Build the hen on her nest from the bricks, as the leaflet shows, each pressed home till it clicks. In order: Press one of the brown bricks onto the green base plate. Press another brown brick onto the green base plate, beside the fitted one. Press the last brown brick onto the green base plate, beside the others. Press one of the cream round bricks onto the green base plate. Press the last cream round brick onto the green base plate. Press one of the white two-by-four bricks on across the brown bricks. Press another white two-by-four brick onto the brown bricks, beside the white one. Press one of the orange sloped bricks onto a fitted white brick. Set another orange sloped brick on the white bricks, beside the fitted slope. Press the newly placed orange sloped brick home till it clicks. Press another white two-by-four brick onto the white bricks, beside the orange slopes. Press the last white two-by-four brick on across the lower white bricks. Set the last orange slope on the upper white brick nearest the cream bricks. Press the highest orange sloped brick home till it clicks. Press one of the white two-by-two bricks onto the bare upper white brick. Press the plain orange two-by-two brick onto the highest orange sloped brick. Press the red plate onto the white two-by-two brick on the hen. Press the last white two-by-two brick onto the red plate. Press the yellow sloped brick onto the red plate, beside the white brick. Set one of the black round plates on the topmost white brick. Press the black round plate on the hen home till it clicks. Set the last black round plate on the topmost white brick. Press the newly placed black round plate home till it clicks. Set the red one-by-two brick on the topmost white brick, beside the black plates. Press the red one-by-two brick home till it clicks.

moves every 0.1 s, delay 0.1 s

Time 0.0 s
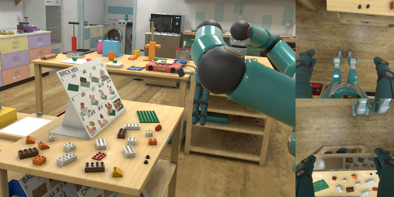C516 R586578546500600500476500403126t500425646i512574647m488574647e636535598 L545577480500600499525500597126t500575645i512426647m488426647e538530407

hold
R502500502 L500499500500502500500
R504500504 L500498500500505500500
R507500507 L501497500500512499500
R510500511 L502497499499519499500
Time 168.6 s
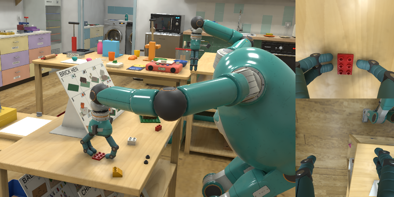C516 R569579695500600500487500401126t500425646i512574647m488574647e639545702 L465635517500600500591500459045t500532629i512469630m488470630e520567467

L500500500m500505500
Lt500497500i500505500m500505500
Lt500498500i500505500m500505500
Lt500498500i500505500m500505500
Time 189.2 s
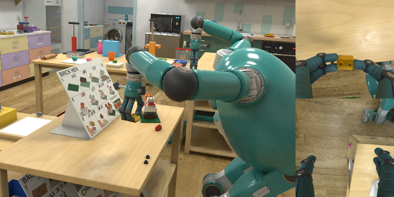C516 R569579695500600500487500401126t500425646i512574647m488574647e639546702 L493603533499600500548501588027t500523629i512479630m488479630e525551462

L514497559500520500500
L515498560501521500500
L515499560501521500500
L515499560501520500500
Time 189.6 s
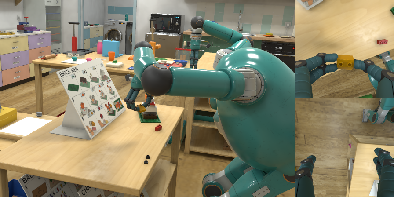C516 R569579695500600500487500401126t500425646i512574647m488574647e639546702 L499601559499600500573501569027t500523629i512479630m488479630e510553482

L514499559501520500500
L515500560500521500500e489498558
L515501559500521501500
L514501558501520501500
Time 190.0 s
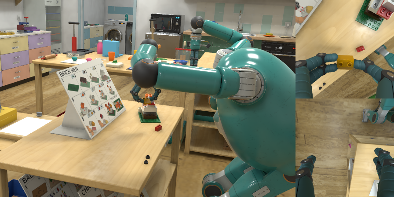C516 R569579695500600500487500401126t500425646i512574647m488574647e639546702 L505601585499600500590501543027t500523629i512479630m488479630e502554508

L514502556501519500500
L512503548501516500500
L510504539501513500500
L507505527501509500500
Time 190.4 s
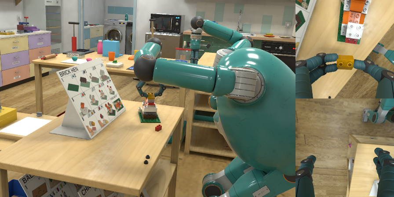C516 R569579695500600500487500401126t500425646i512574647m488574647e639546702 L510602608499600501598501518027t500523629i512479630m488479630e502554531

L504506515501505500500
L501504507
L500501502501501501500
L500500500
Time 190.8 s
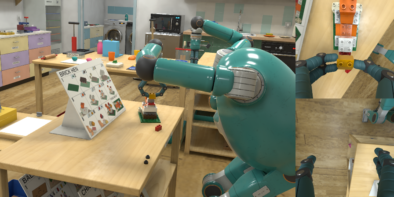C516 R569579695500600500487500401126t500425646i512574647m488574647e639546702 L512604614499600502599501511027t500523629i512479630m488479630e504555539

hold
L500501499
L500506500500500499500
L500510500
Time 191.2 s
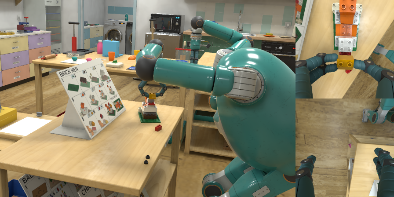C516 R569579695500600500487500401126t500425646i512574647m488574647e639546702 L512605614499600502599501510027t500523629i512479630m488479630e504555539

L500511501
L500511502
L500510502
L500508501
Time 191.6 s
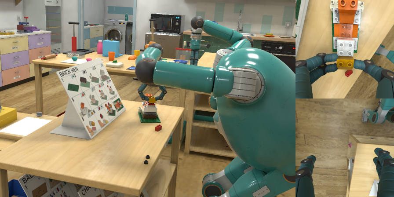C516 R569579695500600500487500401126t500425646i512574647m488574647e639546702 L512609614499600502599500510027t500523629i512479630m488479630e504558539

L499505501
L499502500
L499502500
hold
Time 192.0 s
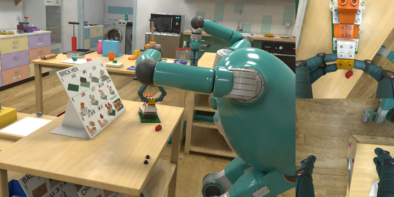C516 R569579695500600500487500401126t500425646i512574647m488574647e639546702 L512611614499600502599501510027t500523628i512479630m488479630e504559539

hold
L500502501499499500500i500507497m500506498
L500504502t500493498
L500506502
L500508502
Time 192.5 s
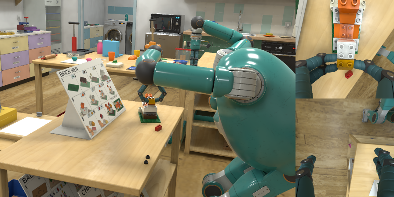C516 R569579695500600500487500401126t500425646i512574647m488574647e639546702 L512611615499600502599501511026t500523628i512480630m488479630e504559540

L500507501
hold
hold
hold
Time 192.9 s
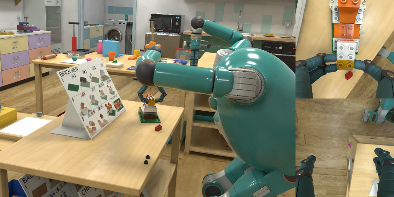C516 R569579695500600500487500401126t500425646i512574647m488574647e639546702 L512612615499600502599501511026t500523628i512480629m488479629e504560540

L500502501
L500500500t500495499i500505499m500504499
Lt500498500i500502500m500502500
Lt500501500i500499500m500499500
Lt500502500i500498500m500498500
Lt500503499i500497499m500497499
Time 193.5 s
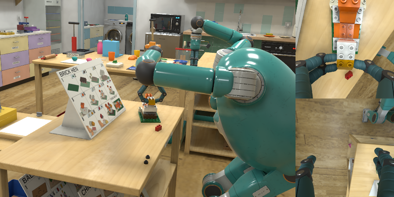C516 R569579695500600500487500401126t500425646i512574647m488574647e639546702 L512612615499600502599501511029t500524629i512478630m488478630e504560540

Lt500504500i500496500m500496500
Lt500504500i500495500m500495500
Lt500503501i500496501
Lm500497501
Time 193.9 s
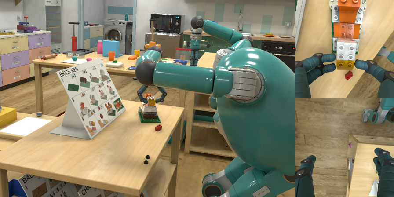C516 R569579695500600500487500401126t500425646i512574647m488574647e639546702 L512612615499600501599501511037t500529628i512474630m488474630e504560540

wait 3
L500499500
hold
L500497499
L500488498
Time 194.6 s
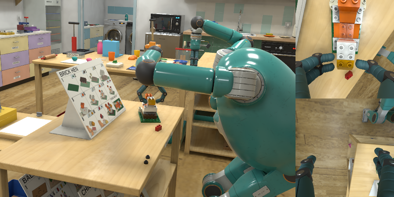C516 R569579695500600500487500401126t500425646i512574647m488574647e639546702 L512612615499600502599501511040t500530629i512472630m488472631e504560540

L500479494t500494500i500504500m500504500
L499478476t500493500i500505500m500505500
L498483457i500505500m500505500
L497489446500499499500i500504500m500504500
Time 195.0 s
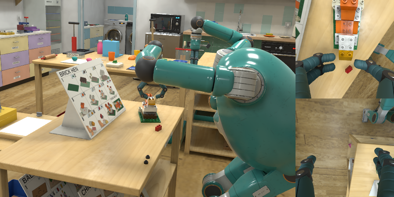C516 R569579696500600500487500401126t500425646i512574647m488574647e639546702 L512605610499600502599501511033t500525629i512475630m488475631e503556536

L497494442499498499500m500503500
L497498442499498500500t500503500i500501500m500501500
L498499441499498500500t500500499i500503499m500503499e504499442
L498500442499497499500t500501500i500501500m500501500e509497441
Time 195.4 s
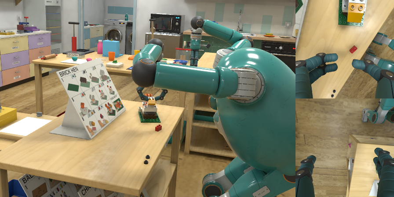C516 R569579695500600500487500401126t500425646i512574647m488574647e639546702 L511602586499600502599501513027t500523629i512479630m488478631e502555512

L497501441499497499500t500497499i500502499m500503499
L497502442499498499500t500498501i500499501m500499501
L497504441499498499500
L497505442499498500500
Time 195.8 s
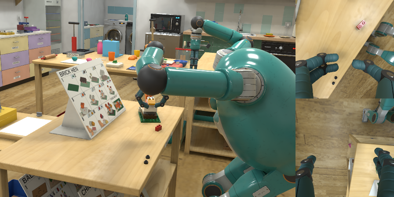C516 R569579695500600500487500401126t500425646i512574647m488574647e639546702 L510602561500600501599500517025t500522629i512480630m488480630e508555486

L498507443499498500500e536493446
L497511443499497500500
L497517445499497500500
L498526451499498500500
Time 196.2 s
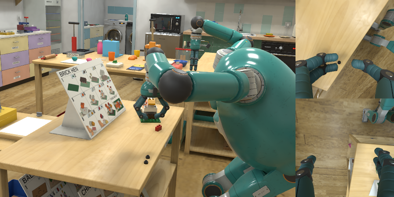C516 R569579695500600500487500401126t500425646i512574647m488574647e639546702 L510605536500600501598500521025t500522630i512479631m488479631e525553462

L498533461499498500500
L498536475499498500500
L499533488500498500500
L500525495
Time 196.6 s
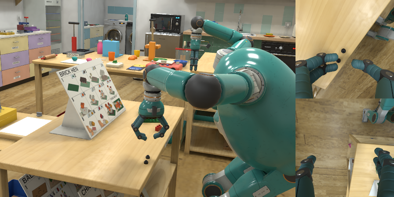C516 R569579695500600500487500401126t500425646i512574647m488574647e639546702 L509618519500600500597500524025t500522630i512479631m488479631e539552450

L500517498500499500500
L500509500
hold
hold
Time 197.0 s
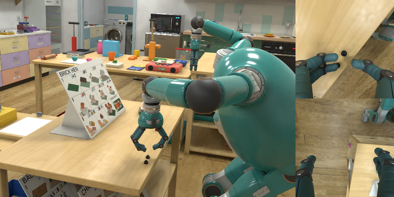C516 R569579695500600500487500401126t500425646i512574647m488574647e639546702 L509626517500600500597500525025t500522630i512479631m488479631e539555450

hold
L499506501500500499500
L499513501500500497500
L499517501
L499518501500500499500e495505501
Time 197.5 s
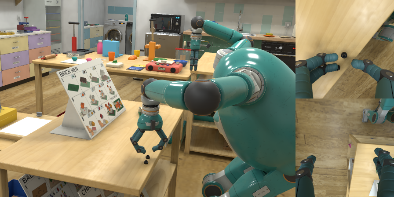C516 R569579695500600500487500401126t500425646i512574647m488574647e639546702 L509629518502600500597498525025t500522630i512479631m488479631e538557450

L500515500
L500510500
hold
L501503500
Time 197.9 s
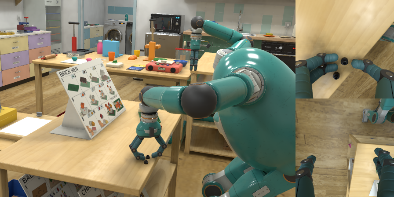C516 R569579695500600500487500401126t500425646i512574647m488574647e639546702 L509635518503600500597497525025t500522630i512480630m488479630e537559451

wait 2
Lt500495500i500504501m500505501
L501502500
L501501500i500505501
Lt500497500i500505500m500505500
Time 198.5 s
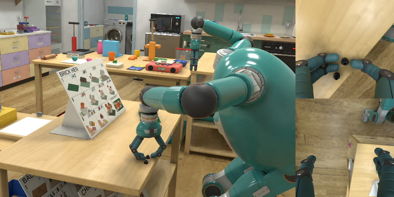C516 R569579695500600500487500401126t500425646i512574647m488574647e639546702 L509635518502600500597498525019t500519630i512482630m488482630e537559451

Lt500497500i500505500m500505500
Lt500497500i500505500m500505500
L501500500t500497500i500505500m500505500
Lt500496500i500505500m500505500
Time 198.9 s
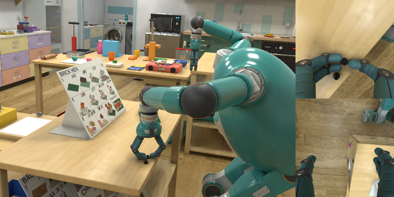C516 R569579695500600500487500401126t500425646i512574647m488574647e639546702 L509635518503600500597497525010t500515630i512488630m488488630e537559451

L501501500t500501499i500502500m500505500
Lt500499498i500501499m500500499
Lt500497497i500502498m500501498
Lt500496498i500501499m500500499
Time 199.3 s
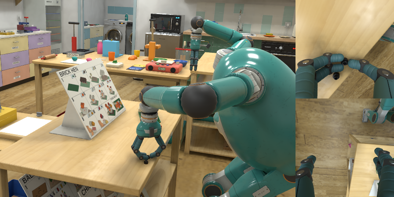C516 R569579695500600500487500401126t500425646i512574647m488574647e639546702 L509635518503600500597497525007t500515629i512490630m488491631e537559451

L500500500i500502499m500502499
Lt500497500
Li500503499
hold
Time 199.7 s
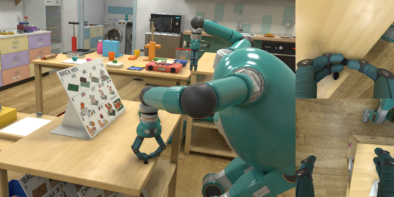C516 R569579695500600500487500401126t500425646i512574647m488574647e639546702 L509635518503600500597497525006t500513629i512490630m488490630e537559451

hold
L500488500
L500475501
L500459507
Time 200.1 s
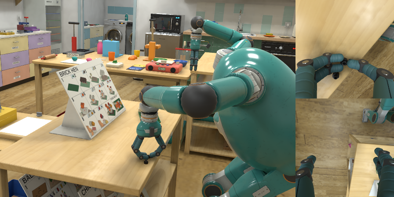C516 R569579695500600500487500401126t500425646i512574647m488574647e639546702 L509633518503600500597497525006t500513629i512490630m488490630e537558451

L501450514501501500500
L502453527
L503461541500502499500
L503471552499503499500e455504541
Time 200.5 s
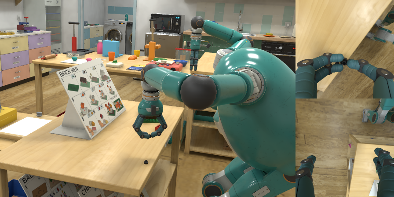C516 R569579695500600500487500401126t500425646i512574647m488574647e639546702 L509614524502600501597497524006t500513629i512490631m488490630e534553454

L503479558500503500500e454504551
L504487559e459503555
L504491560500502500500e463504560
L503493562500503501500e469501562
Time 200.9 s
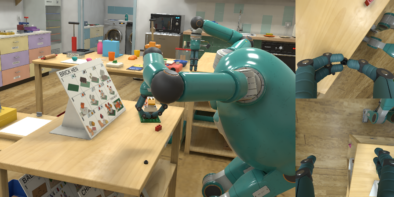C516 R569579695500600500487500401126t500425646i512574647m488574647e639546702 L510604548503600500598497521006t500513629i512490631m488490630e515555474

L504496561e476501562
L504496561501502501500e483498562
L504498560501503500500
L504498561501503500500
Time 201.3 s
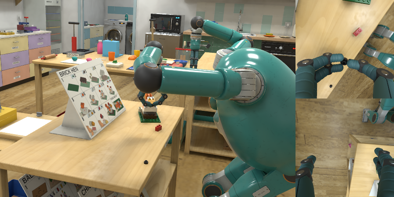C516 R569579695500600500487500401126t500425646i512574647m488574647e639546702 L511602574502600500598498517006t500513629i512490631m488490630e503555501

L504500560501502501500
L504500560501502501500
L504501558501502501500
L503503549501502501500
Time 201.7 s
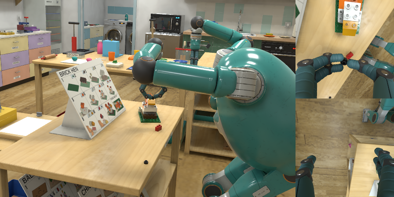C516 R569579695500600500487500401126t500425646i512574647m488574647e639546702 L512602601502600500599498514006t500513629i512490631m488490630e502555528

L502504539501502501500
L501505526
L500506516501501501500
L500505507
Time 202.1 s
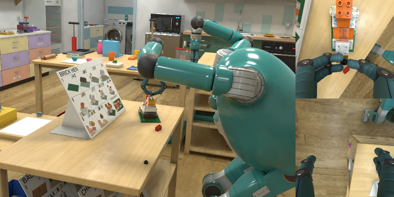C516 R569579695500600500487500401126t500425646i512574647m488574647e639546702 L513603618501600500599499511006t500513629i512490631m488490630e506555544

hold
hold
hold
L500503499501500500500
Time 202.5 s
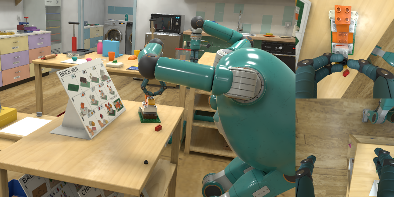C516 R569579695500600500487500401126t500425646i512574647m488574647e639546702 L513604620500600501599500511006t500513629i512490631m488490630e506555546

L500505498
L500505498
L500504500
Lt500499500i500504498
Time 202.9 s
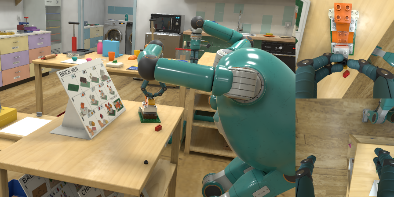C516 R569579695500600500487500401126t500425646i512574647m488574647e639546702 L513606620500600501599500511006t500513629i512490631m488490630e506556545

L500502501
hold
hold
hold
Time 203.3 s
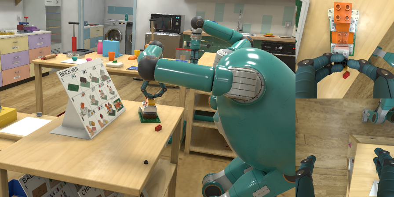C516 R569579695500600500487500401126t500425646i512574647m488574647e639546702 L513607620500600501599500511006t500514630i512490630m488490630e506557545

L500499500
L499498499
hold
L500500499
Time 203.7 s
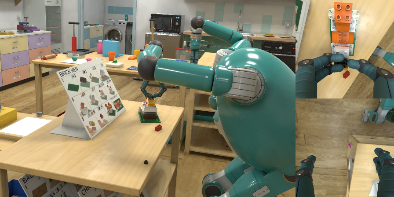C516 R569579695500600500487500401126t500425646i512574647m488574647e639546702 L513606620500600501599500511006t500514630i512490630m488490630e506556545

hold
L500501500
L500502500
hold
L501502500
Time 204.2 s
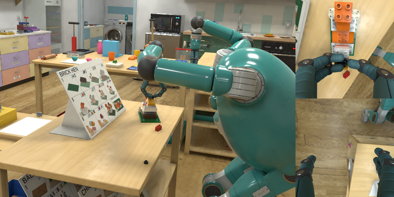C516 R569579695500600500487500401126t500425646i512574647m488574647e639546702 L513607619500600501599500511006t500514630i512491630m488490630e506557545

hold
hold
L500500500
L500499500
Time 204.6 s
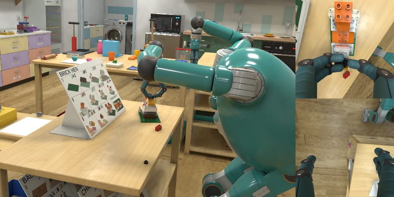C516 R569579695500600500487500401126t500425646i512574647m488574647e639546702 L513607620500600502599500511006t500514630i512491630m488490630e506557545

Li500502498
L500499501i500502498
L500500501
L500501501
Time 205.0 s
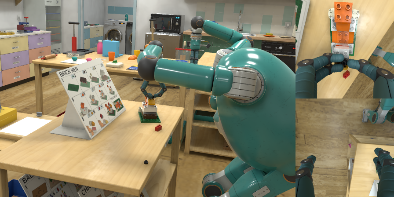C516 R569579695500600500487500401126t500425646i512574647m488574647e639546702 L513607620500600501599500511006t500514630i512490630m488490630e506557545

hold
L500501500
hold
hold
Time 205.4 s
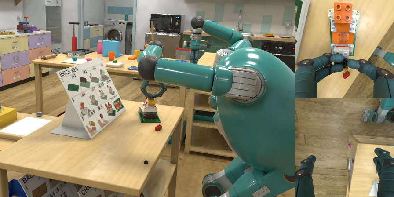C516 R569579695500600500487500401126t500425646i512574647m488574647e639546702 L513607620500600501599500511006t500514630i512490630m488490630e506557545

L499499500
L499498500t500498499
hold
L500500499
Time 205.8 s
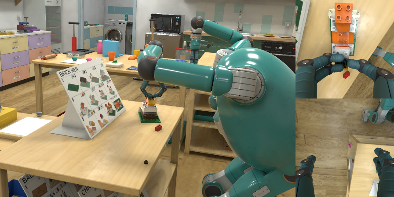C516 R569579695500600500487500401126t500425646i512574647m488574647e639546702 L513607620500600501599500511006t500514630i512490630m488490630e506556545

hold
hold
L501501500i500503498
L501502500
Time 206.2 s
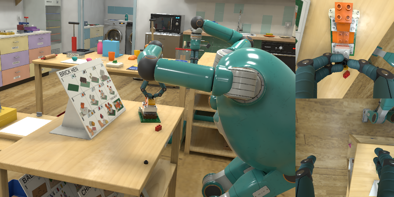C516 R569579695500600500487500401126t500425646i512574647m488574647e639546702 L513607620500600501599500511006t500513629i512490630m488490630e506556545

L500502501
hold
L500500500
hold
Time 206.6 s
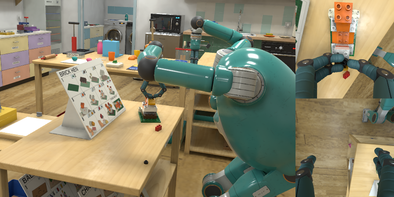C516 R569579695500600500487500401126t500425646i512574647m488574647e639546702 L513607620500600501599500511005t500513629i512490630m488491630e506557545

hold
L500500499
L500499498
hold
L500500500
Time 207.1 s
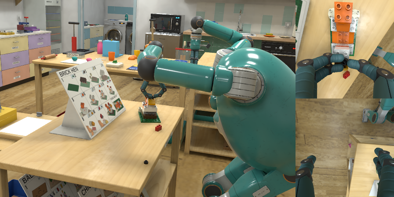C516 R569579695500600500487500401126t500425646i512574647m488574647e639546702 L513607619500600501599500511005t500513629i512490630m488491630e506557544

L500501501
L500502501
Lt500497498i500502500
hold
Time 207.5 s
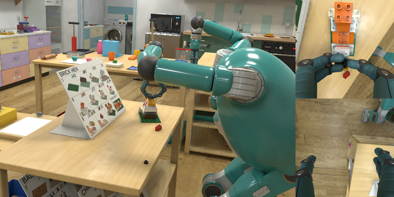C516 R569579695500600500487500401126t500425646i512574647m488574647e639546702 L513607619500600501599500511005t500513629i512491629m488491630e506557545

hold
L500499499
L500498499
L500498499
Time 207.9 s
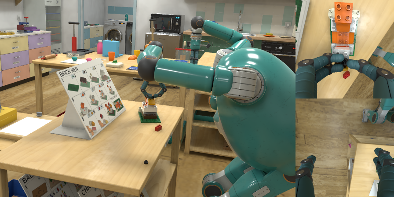C516 R569579695500600500487500401126t500425646i512574647m488574647e639546702 L513607619500600501599500511005t500513628i512490630m488491630e506557544

L501499499
hold
L501501500
L500502500t500498500i500503498m500503499
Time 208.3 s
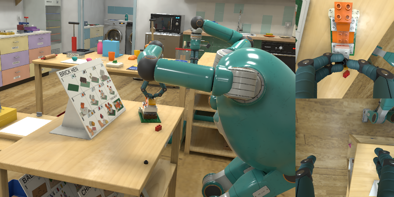C516 R569579695500600500487500401126t500425646i512574647m488574647e639546702 L513607619500600501599500511005t500512628i512490631m488490630e505557544

L500502501
L500502501
hold
hold
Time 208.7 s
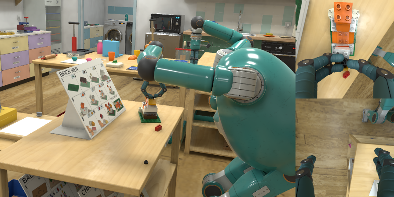C516 R569579695500600500487500401126t500425646i512574647m488574647e639546702 L513607619500600501599500511004t500512629i512490630m488491630e506557544

Lt500499499i500502499m500501499
L500500500t500499500i500500501m500501500
Lt500502500i500498500m500498500
Lt500503500i500497500m500497500
